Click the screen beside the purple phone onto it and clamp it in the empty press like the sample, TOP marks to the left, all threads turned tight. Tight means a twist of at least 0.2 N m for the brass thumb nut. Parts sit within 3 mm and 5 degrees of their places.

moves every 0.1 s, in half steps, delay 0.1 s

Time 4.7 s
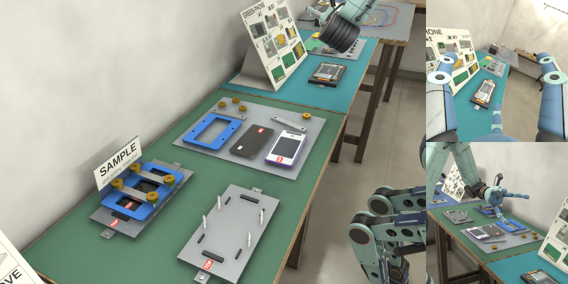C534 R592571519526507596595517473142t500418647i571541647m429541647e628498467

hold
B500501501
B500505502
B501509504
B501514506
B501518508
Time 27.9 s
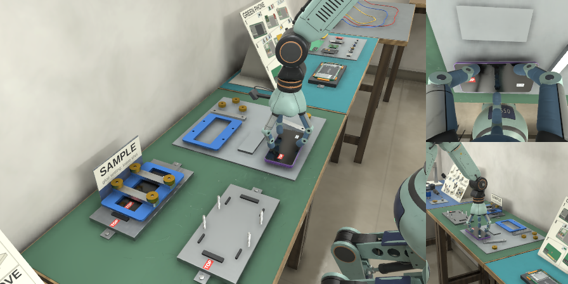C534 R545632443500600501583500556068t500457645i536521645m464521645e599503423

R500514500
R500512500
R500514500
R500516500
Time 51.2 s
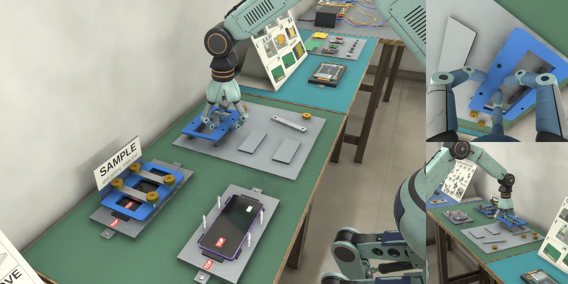C534 R505631460500600500411500546031t500471632i516512631m483512631e573522433

hold
hold
R504496486500500506500
R506490468502502511500
R507480448505502517500
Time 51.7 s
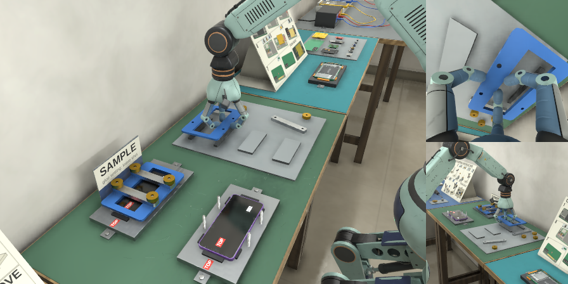C534 R505631459499600500411499546031t500471632i516512631m483512631e574521433

R510476431506502524500
R513474416506502530500
R513472404506502530500
R513474399502500526500
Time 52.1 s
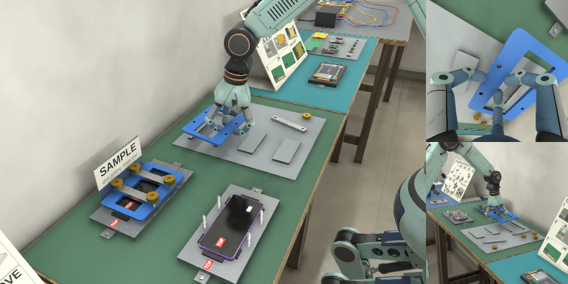C534 R506626445481598504414482548031t500471632i516512631m483512631e585511425

R513480399499498520500
R513488399495498510500
R512492397493498504500
R511496396493498501500
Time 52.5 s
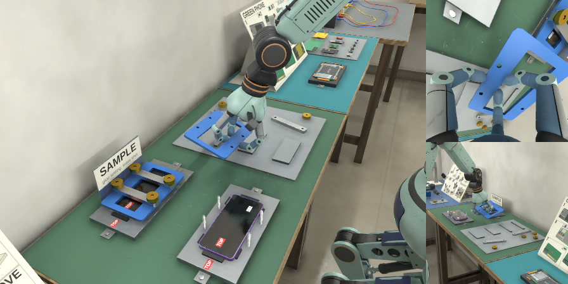C534 R509621423467594504417469547031t500471632i516512631m483512631e594504417

R509496397493498498500
R509500397493498493500
R511504399494498487500
R508508398498498480500
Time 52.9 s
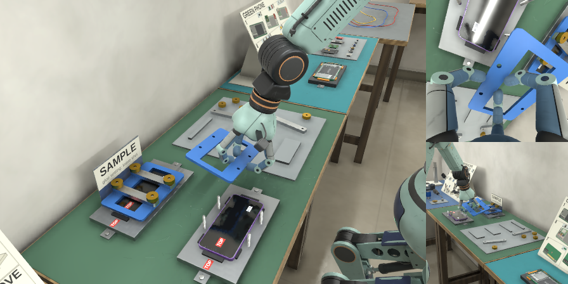C534 R512621400469595500416473548031t500471632i516512631m483512631e595503413

R508510401501498475500
R506512411501500475500
R507512424500500476500
R506512438500500479500
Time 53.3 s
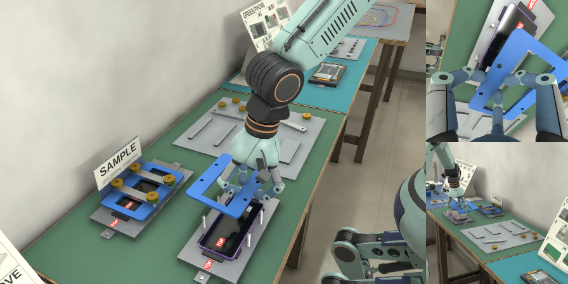C534 R514623379485599500413487547030t500471632i516512631m483512631e587507405

R502512452501500483500
R500514473
R499516490
R501510499
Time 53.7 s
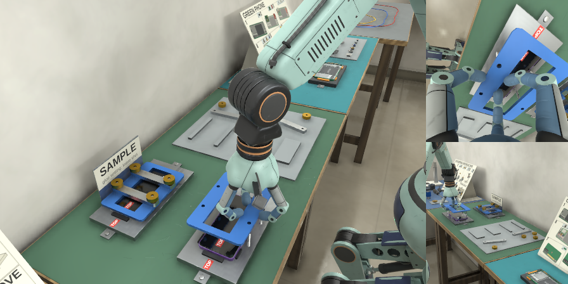C534 R515626368497600501412497547030t500471632i516512631m483512631e580512399

hold
hold
hold
hold
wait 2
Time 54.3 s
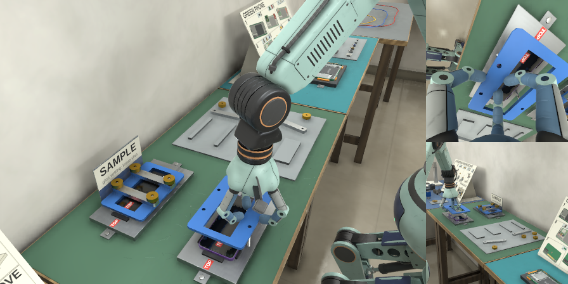C534 R515627368497600501412497547030t500471632i516512631m483512631e580512399

hold
R499508499
R497518500
R499518501
R500512500
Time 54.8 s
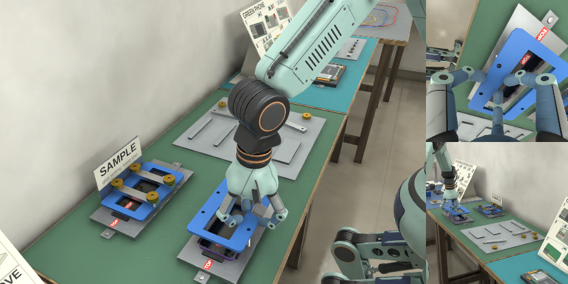C534 R515630368497600501412497547030t500471632i516512631m483512631e579513399

R500508500
R500508500
R500506500
hold
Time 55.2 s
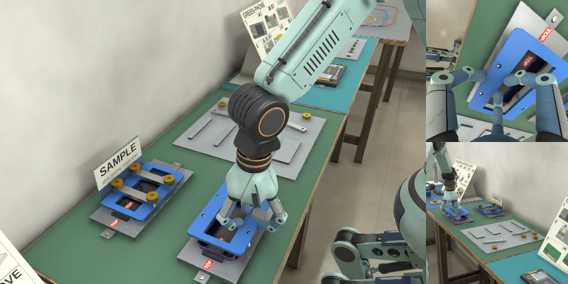C534 R515632368497600501412497547030t500471632i516512631m483512631e577514398

hold
R500506500
R500514500
R500518500
R500518500
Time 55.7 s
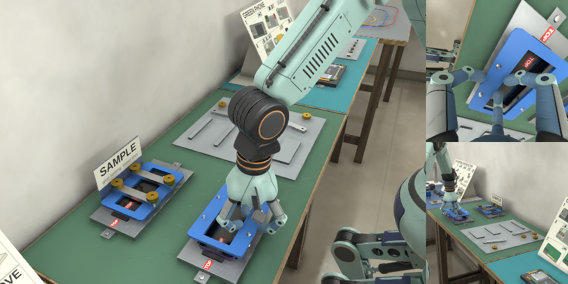C534 R515634368497600501412497547030t500471632i516512631m483512631e576515398

R500516500
R500512500
R500506500
hold
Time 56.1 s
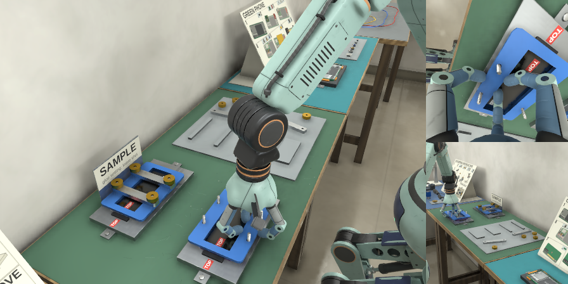C534 R515637368497600501412497547030t500471632i516512631m483512631e575516397

hold
Rt500506498i497495498m504495498
Rt500505499i501498500m500498500
R500498500t500502500i506501502m495501502
R500496500t500502500i508502502m493502502
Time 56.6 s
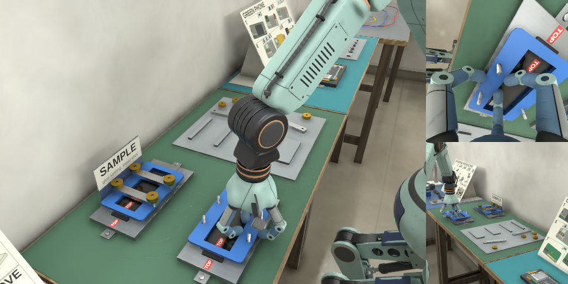C534 R515637368497600501412497547031t500471633i517512631m483512631e575516397

R500484500i508501502m492501502
R499466501t500498501i501498501m498498501
R501446504t500500499i495496498m505496498
R506436516499506501500i495497497m505498497
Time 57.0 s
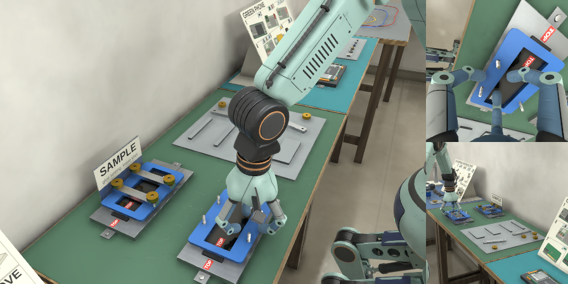C534 R515632368497600501412497547039t500470634i523513633m477513633e577515398

R519448545498518510500t500501499i497499498m503499498
R532466577498530518500t500502500i505503502m495503502
R538480592495536524500t500502500i505503502
R539490597492538524500
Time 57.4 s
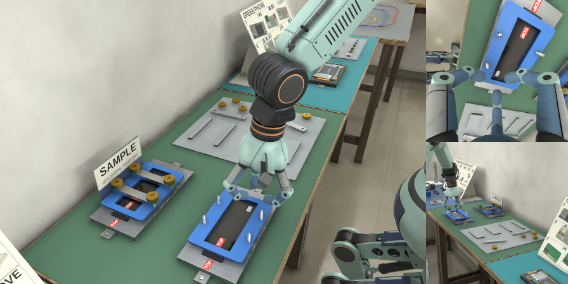C534 R519622380487599500421490561036t500471633i521512632m479512632e588506405

R539494597492540521500
R539494597492542515500
R539496597492544510500
R538498595494546505500
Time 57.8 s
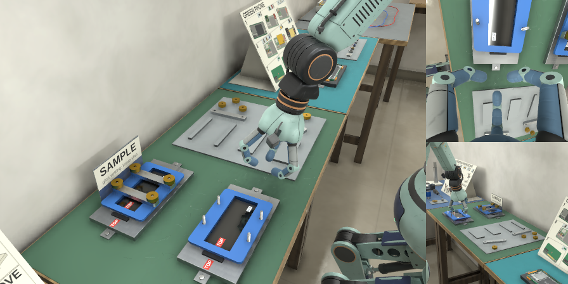C534 R527620401473596499445485582039t500472633i524514633m476514633e604500413

R538498595494550503500
R536498597494552500500
R536500597494550497500
R536500597494550497500
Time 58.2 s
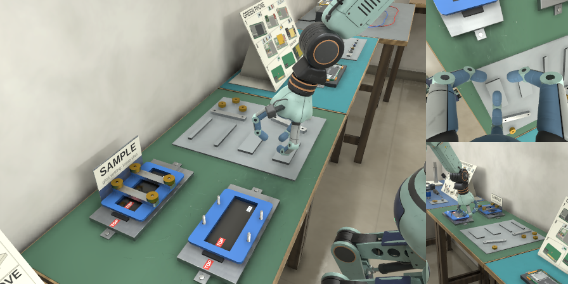C534 R536620423471596504480490597039t500472633i524514633m476514633e613497416

R535504595494552497500
R535508595493552495500
R536518597489552491500
R534526596488552487500
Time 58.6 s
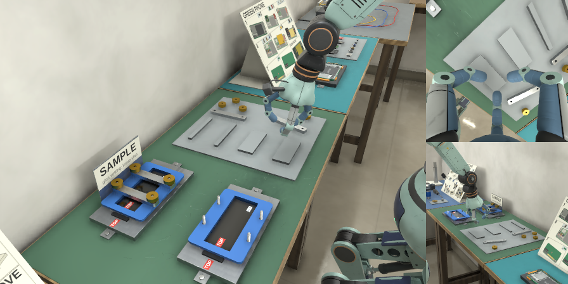C534 R544621444476597508518496598039t500472633i524514633m476514633e615497416

R531530594488550484500
R530532589487548482500
R529532579488544481500
R523530571491538484500
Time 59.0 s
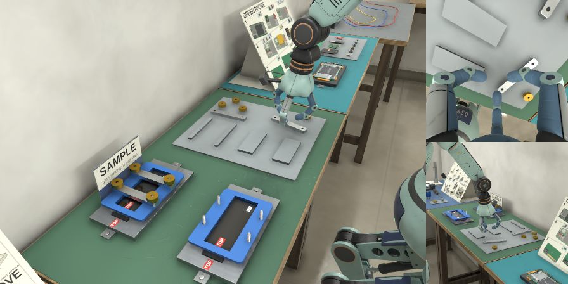C534 R551628464490599504552502585039t500472633i524514633m476514633e606501424

R519524556494530487500
R514520542496524490500
R507520523499514493500
R502518509
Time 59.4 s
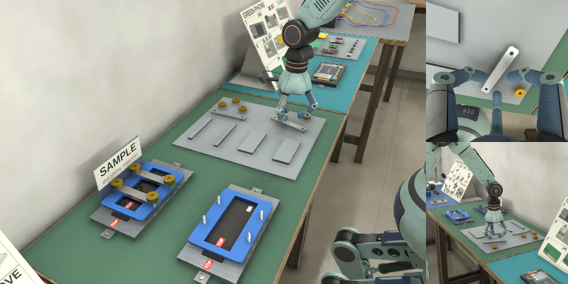C534 R555633475499600500569501572039t500472633i524514633m476514633e598506433

R501512501
hold
hold
hold
hold
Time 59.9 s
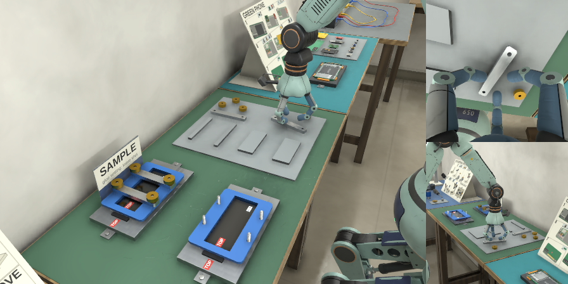C534 R555635475500600500570500572039t500472633i524514633m476514633e597507435

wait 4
R501510501
R501520501
R501522501
R500520500
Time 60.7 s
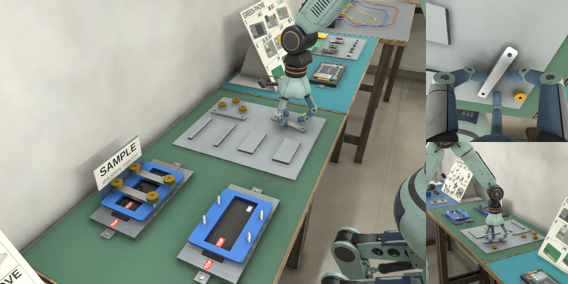C534 R555637475500600500570500572039t500472633i524514633m476514633e596508436

R500518500
R500514500
R500508500
hold
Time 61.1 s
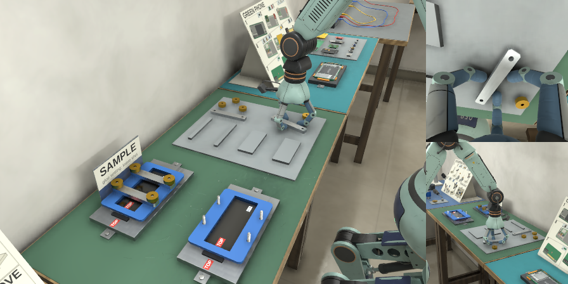C534 R555640475500600500570500572039t500472633i524514632m476514632e594510437

hold
Rt500512500i490494500m510494500
Rt500503499i498499499m502499499
Rt500504499i496498498m505497498
Ri498499498
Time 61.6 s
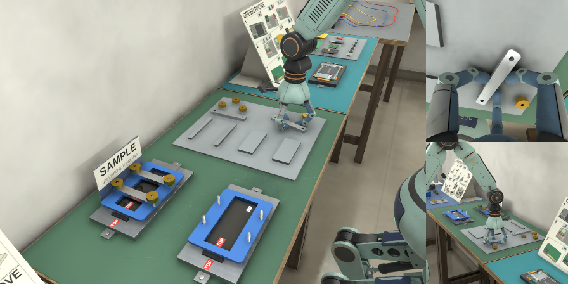C534 R555640475500600500570500572029t500478632i520511632m480512632e594510437

Rt500502500
Ri498498500
R501500501
R501492501
R500484500t500503499
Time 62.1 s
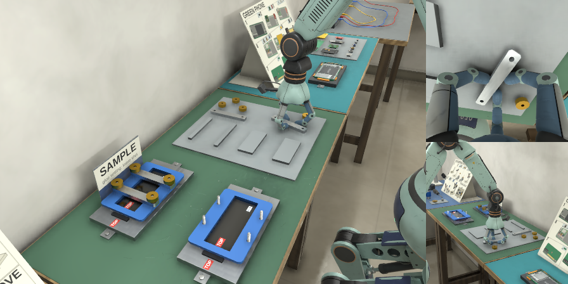C534 R555641475500600500570500572028t500478632i518511631m481511631e594510437

R500476500t500504499i498498499m502498500
R500474500
R500478500i498497499
R500488500m502497499
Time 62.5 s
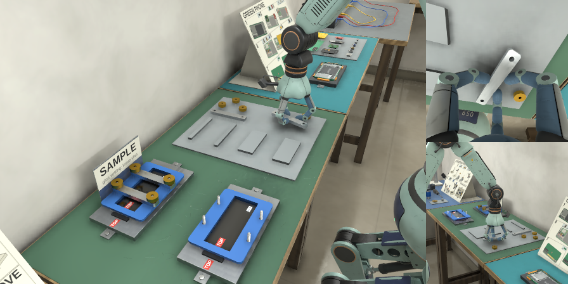C534 R555635475500600500570500572027t500479632i518511631m482511632e597507435

hold
R500498500
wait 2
R494494487501498504500
R486486470504496507500
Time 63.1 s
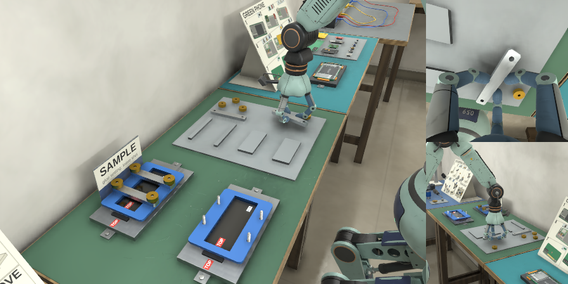C534 R555635475500600500570500572026t500479632i518511632m482511632e597507435

R478478449505492512500
R471472435505490514500
R464466422508488517500
R460464412510486520500
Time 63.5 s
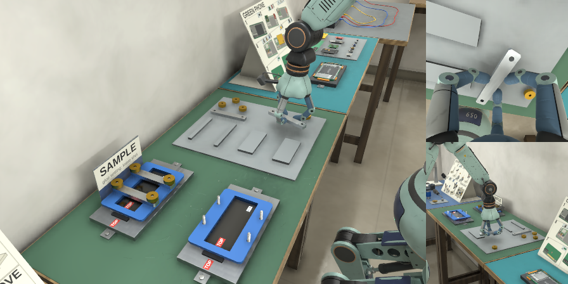C534 R551630465492600503566503575026t500479632i518511632m482511632e602503427

R459464407509486522500
R458466406506486519500
R456476407504486513500t500504498i500496499m500497499
R454486404500488508500
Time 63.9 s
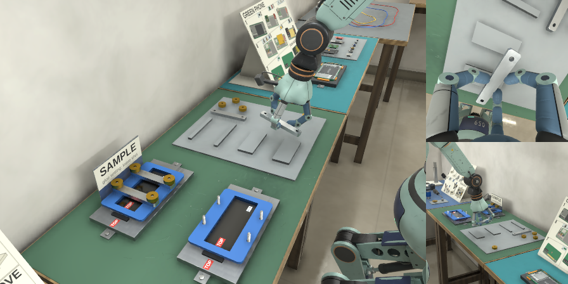C534 R540622443476597509556506583026t500479632i518511632m482511632e612498417

R452494403495488507500
R452498400494488505500
R454500401494490503500
R454500401494490503500
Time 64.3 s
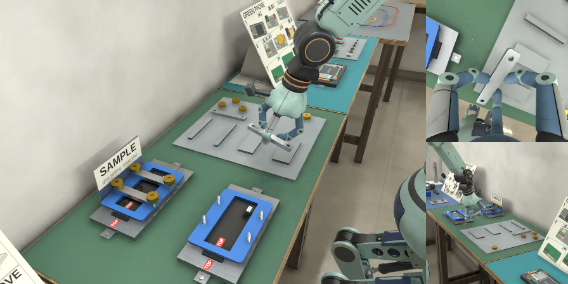C534 R532620425471596506549509587026t500479632i518511632m482511632e610498416

R452502403493490501500
R451504401493490498500
R451506401496494493500
R450508403498498486500
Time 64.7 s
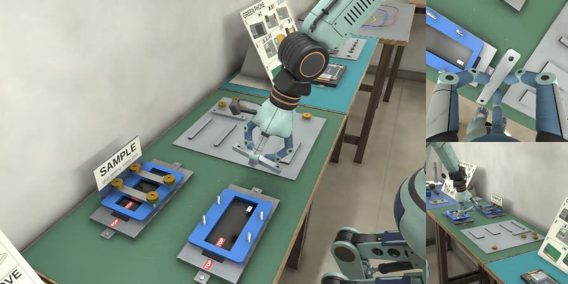C534 R522620403471596500543513590026t500479632i518511632m482511632e602501414

R450510403498502480500
R452512406500504476500
R457512414501504477500
R461510424501502480500
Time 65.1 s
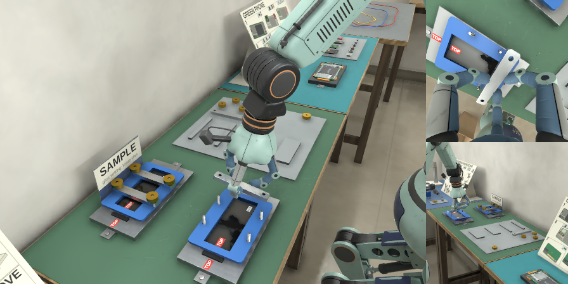C534 R512623382485599500545506589026t500479632i518511632m482511632e586508406

R469508439499502484500
R477510454499502487500
R486514472499502493500
R493516490
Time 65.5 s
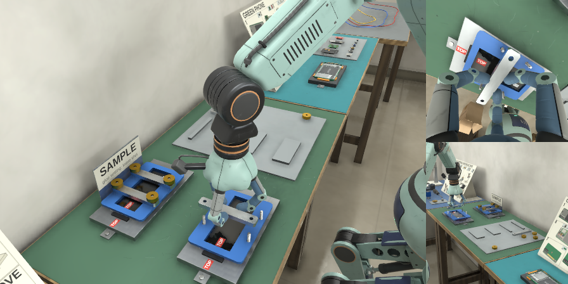C534 R505625368498600501547499588026t500479632i518511632m482511632e574517397

R497510500
R500504503500500500500
hold
R500500500
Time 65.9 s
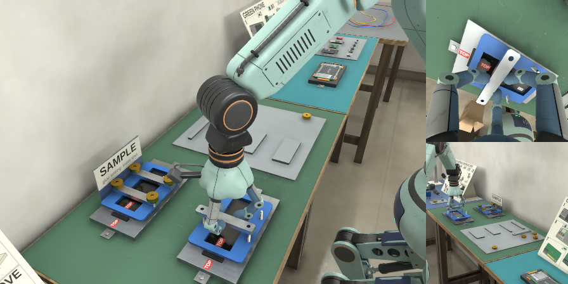C534 R504627366500600501547499588026t500479632i518511632m482511632e572519396

hold
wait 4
R500508500501500499500
R501518501502502496500
R501518501
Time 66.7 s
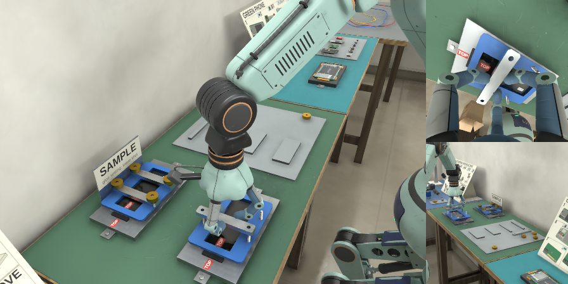C534 R504628366500600502547498588026t500479632i518511632m482511632e572519396

R500512500500500500500
hold
R500502500
hold
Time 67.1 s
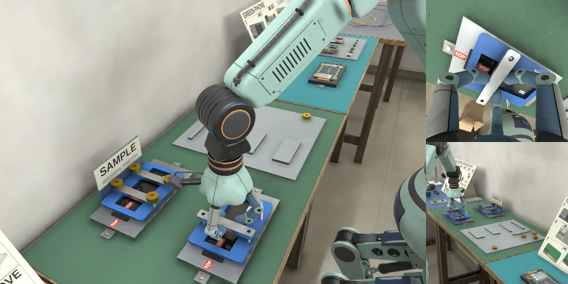C534 R505631367501600502548498588026t500479632i518511632m482511632e570521396

hold
R500508500
R500516500
R500520500
R500516500
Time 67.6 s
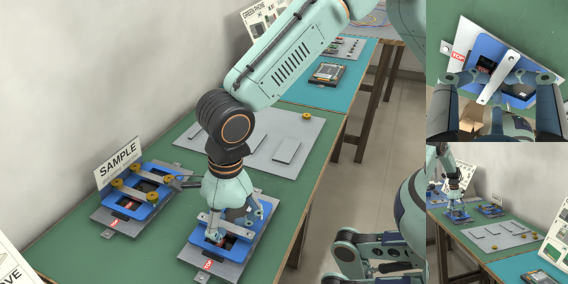C534 R505633367501600502548498588026t500479632i518511632m482511632e570521395

R500508500
hold
hold
Rt500503498i500498499m500498500
R500498500t500501499i500499500m500499500
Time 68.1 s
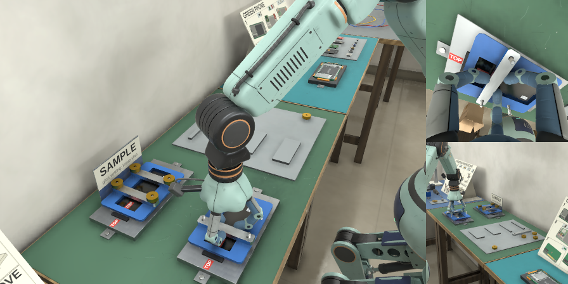C534 R505635367501600502548498588026t500479632i518511632m482511632e569522395

Rt500499500i501501500m499501500
R500494500t500497500i503502500m497502500
R500482500t500495500i505502500m495502500
R500466500500498500500
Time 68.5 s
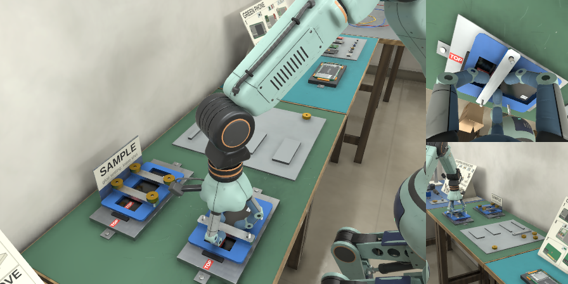C534 R505634367501600502548498588030t500477633i519512632m481512632e569522395

R501450510500492503500
R503442527500480506500
R504456555499460514500
R505478580503440521500
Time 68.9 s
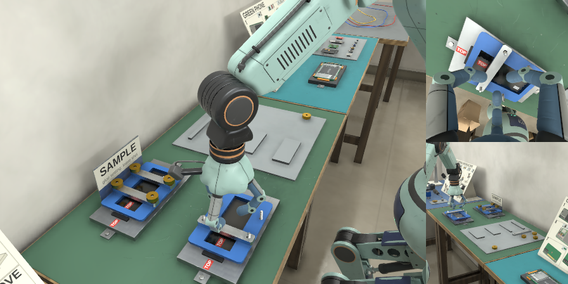C534 R505624369499600502541499591038t500473632i523513632m477513632e574517398

R505490592506430524500
R505494595509428524500
R507494597514430525500
R508494595517430522500
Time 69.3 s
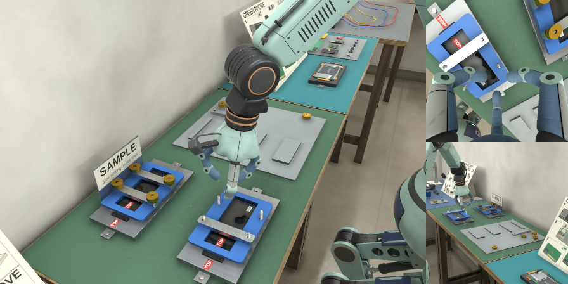C534 R505621391478598500487497599038t500473632i523513632m477513632e588507410

R507496597520430517500
R504498599526430511500
R504498599531430504500
R504496602534430499500
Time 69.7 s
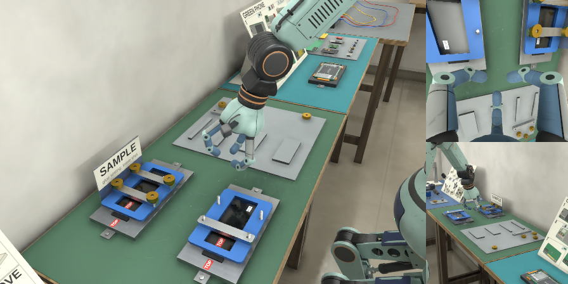C534 R506620409467594500446481582038t500473632i523513632m477513632e593505415

R502498601533430497500
R504498602533430495500
R504500599533432492500
R504502599533430492500
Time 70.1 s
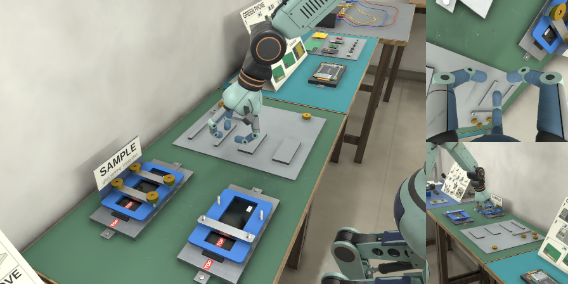C534 R506619432467594506413467537038t500473632i523513632m477513632e594505419

R502506601529428487500
R504512599525430483500
R502520598518430478500
R501526594511430474500
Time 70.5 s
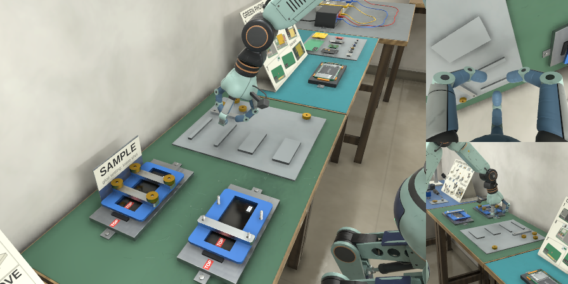C534 R507621454471595509406473481038t500473632i523513632m477513632e590508425

R498530591507430472500
R500532586506432473500
R500530581503438476500
R501524569499446482500
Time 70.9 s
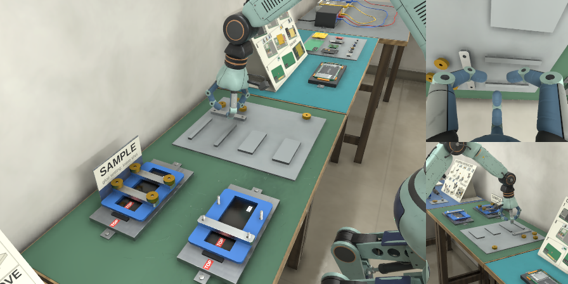C534 R508627474487599504425493435038t500473632i523513632m477513632e580518436

R500522557498456486500
R501520545498466489500
R500520527499480493500
R500518508
